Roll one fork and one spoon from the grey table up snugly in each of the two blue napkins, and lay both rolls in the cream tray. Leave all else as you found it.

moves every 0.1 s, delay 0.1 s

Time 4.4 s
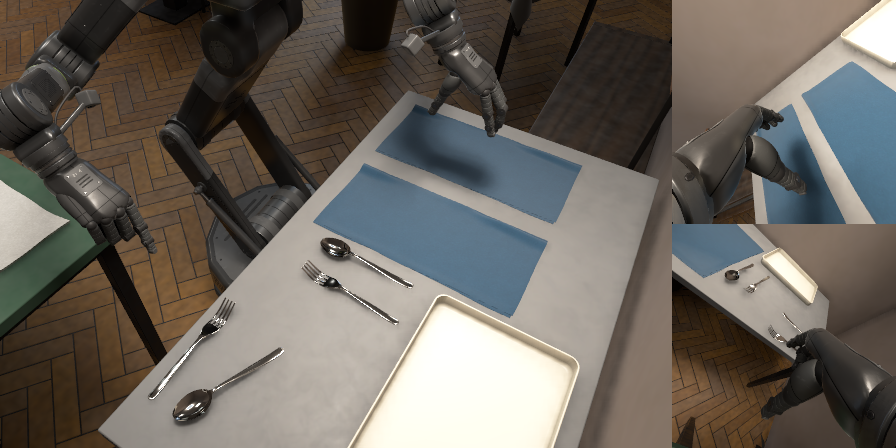C550 R420658376500600500587500451072t515488623i516605624m506544574r490540566l478539560e379633455 L562650440500600500413500549096t515512623i521394624m504394625r487393622l472396602e558614530

B506461506
B505466505
B504473504
B503479503
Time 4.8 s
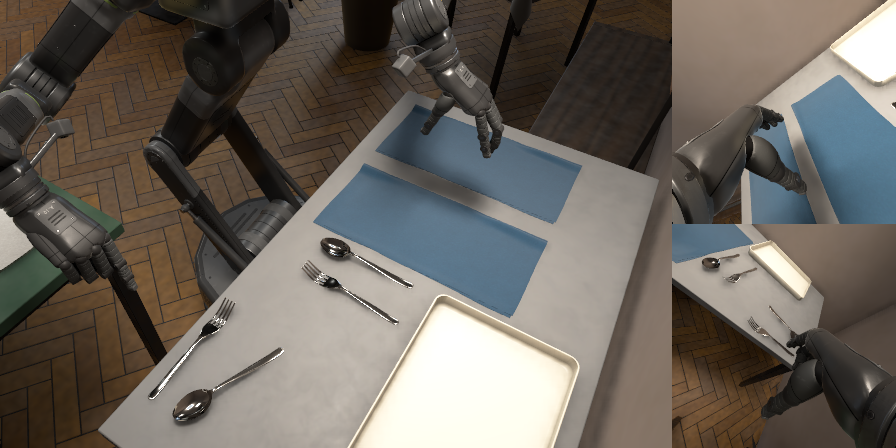C550 R417658361500600500588500452072t515488623i516605624m506544574r490540566l478539560e374633440 L558650428500600500412500548096t515512623i521394624m504394625r487393622l472396602e553614518

B502487502
hold
hold
hold
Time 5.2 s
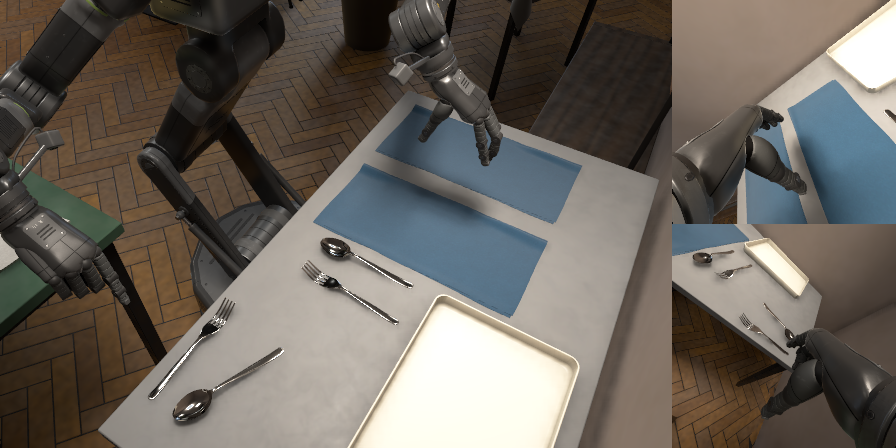C550 R416658358500600500588500452072t515488623i516605624m506544574r490540566l478539560e374633437 L557650425500600500412500548096t515512623i521394624m504394625r487393622l472396602e552614515

hold
hold
L500500499
R501503500e499502500 L501503500e495511499
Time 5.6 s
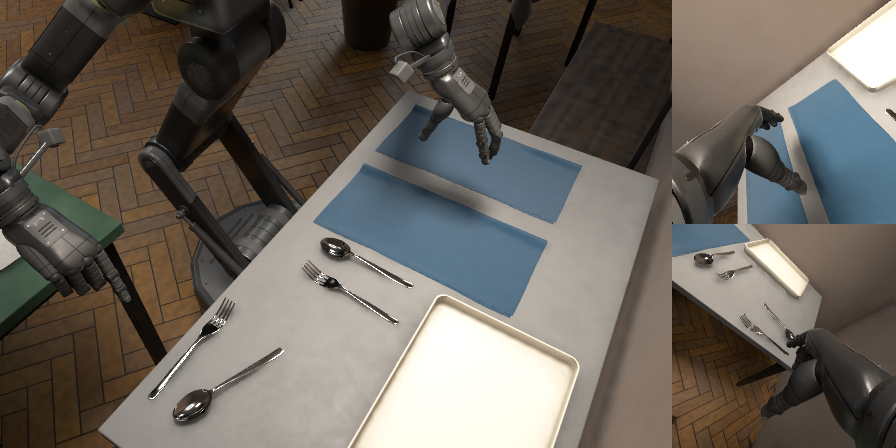C550 R416658358500600500588500452072t515488623i516605624m506544574r490540566l478539560e374633437 L557650425500600500412500548096t515512623i521394624m504394625r487393622l472396602e552614514

R501509502e497507500 L501510501e489528498
R501517502e496514501 L501520501e484543496
R501524501e497519501 L501527501e483548496
R501528500e499520501 L501529501e483547496
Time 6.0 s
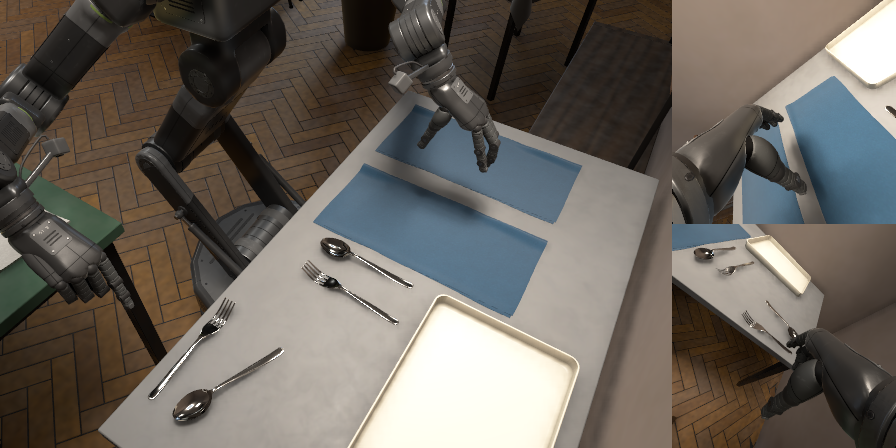C550 R416665358500600500588500452072t515488623i516605624m506544574r490540566l478539560e373638437 L557657425500600500412500548096t515512623i521394624m504394625r487393622l472396602e546629514

R501524500e499519501 L501525500500500500500e487540496
R501522500e499519500 L501524501e488538495
R501520501e500519500 L501522501e488537494
R501520501e500519500 L501521501e487537494
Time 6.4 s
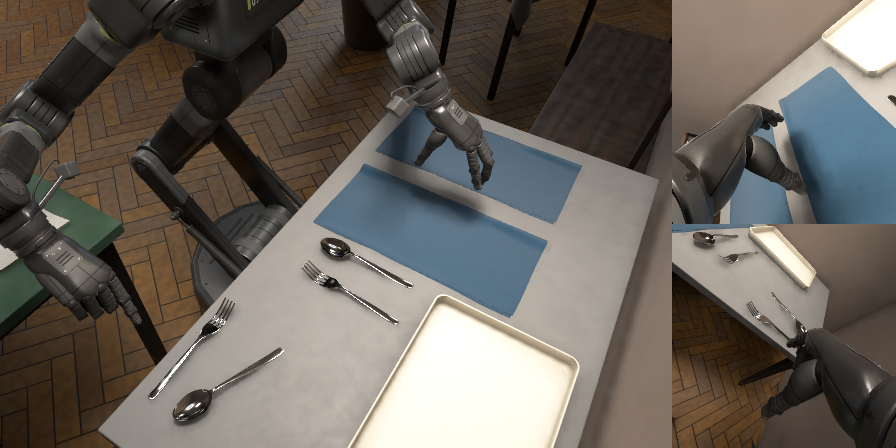C550 R416674358500600500588500452072t515488623i516605624m506544574r490540566l478539560e372644438 L557666425500600500412500548096t515512623i521394624m504394625r487393622l472396602e542641513

R501517501e499517499 L501516500e487535492
R501510500e498512498 L501509500e486530490
Le488518492
hold
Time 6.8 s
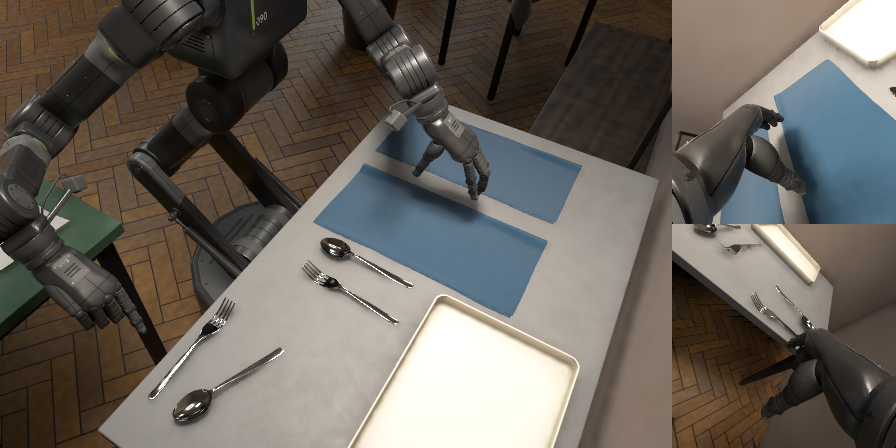C550 R416680358500600500588500452072t515488623i516605624m506544574r490540566l478539560e372651438 L557672425500600500412500548096t515512623i521394624m504394625r487393622l472396602e536657509

hold
hold
hold
R502498500t500503501i500498501 L504498505t500498501i500502501m500503500r500503500l500502501e507496505
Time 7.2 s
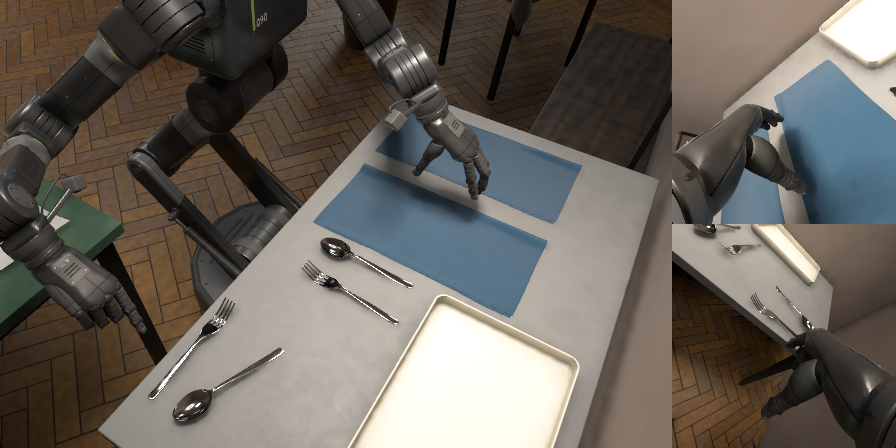C550 R416679358500600500588500452072t515488623i516605624m506544574r490540566l478539560e372651438 L557672425500600500412500548096t515512623i521394624m504394625r487393622l472396602e536657509

R503496500t500508501i499492501 L509494512t500492501i500508501m500508500r500509500l500506503e515493511
R504493500t500511501i499489501 L516488523t500489501i500511501m500512500r500512500l500508504e521493519
R506492500t500511501i500488501 L522484532500501500500t500488500i500513500m500512500r500512500e529489528
R509490500t500510498i500487492 L526480538t500488500i500511500m500512500r500512500l500504502e538480537
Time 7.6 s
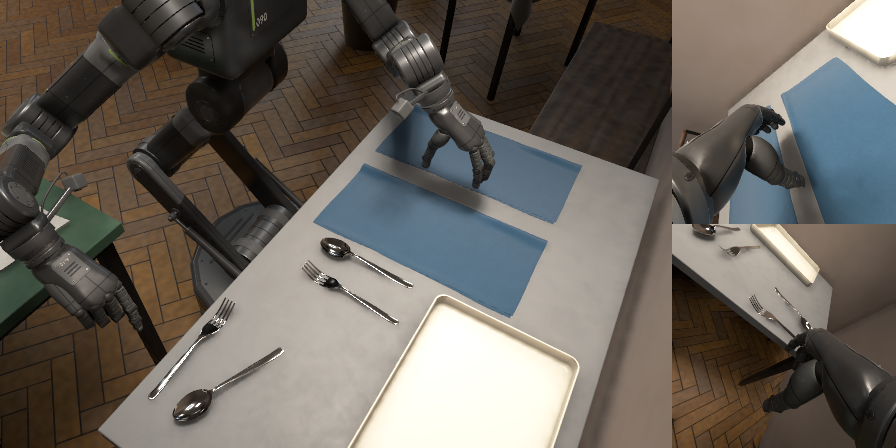C550 R417678358500600500588500452055t515499624i515594625m506544574r490540566l478539560e371650437 L562667434500600500412500548080t515501624i521406625m504405625r488405622l472403606e544654517

R512490499t500511492i500487487 L529478541500501500500t500488500i500512500m500512500r500512500l501507503e540473542
R516490497500501500500t500512485i501488483 L529478543500501501500t500486500i500512500m500512500r500512500l501512503e531477542
R520491497t500510484i501491489 L529477544t500487500i500512500m500512500r500512500l501516502
R524493496500501500500t501509489i502491495 L529477543500502501500t500497500i500501500m500501500r500506500l500510500
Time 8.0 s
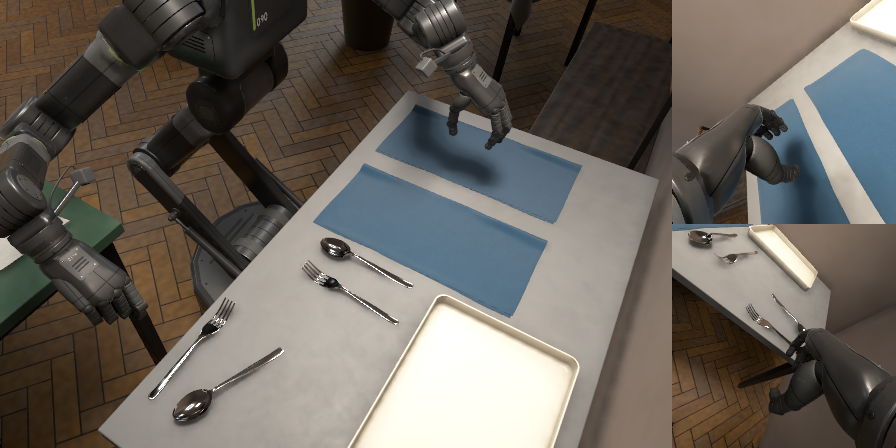C550 R423674357500600500587500452032t516513612i516577609m506544574r490540566l478539560e372650433 L573659451500600500413501549050t515486624i521421625m504420625r488420622l473416610e557645534

R526495496500501500500t500505495i500497499 L530477543t501487498i500506499m500503499r500505500l500507500
R528497495500502500500i500497500 L530477544t500499500i500503500m500504500l499500500
R529498496t501505500 L529477543501501500500t500497500m500505500l500503500
R529500496500502500500t501504499i501495498m500500499r500500499l501500499 L529477543m500500501r500501500
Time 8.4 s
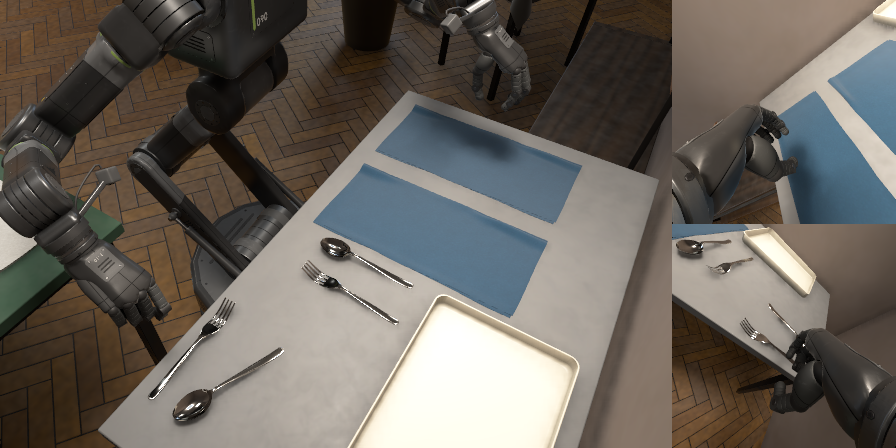C550 R434673355500600500587500450024t516519607i517572608m506544574r490540566l478539560e374650426 L585649468500600500414500551040t516480624i521425625m504425625r488425622l472421609e560641549

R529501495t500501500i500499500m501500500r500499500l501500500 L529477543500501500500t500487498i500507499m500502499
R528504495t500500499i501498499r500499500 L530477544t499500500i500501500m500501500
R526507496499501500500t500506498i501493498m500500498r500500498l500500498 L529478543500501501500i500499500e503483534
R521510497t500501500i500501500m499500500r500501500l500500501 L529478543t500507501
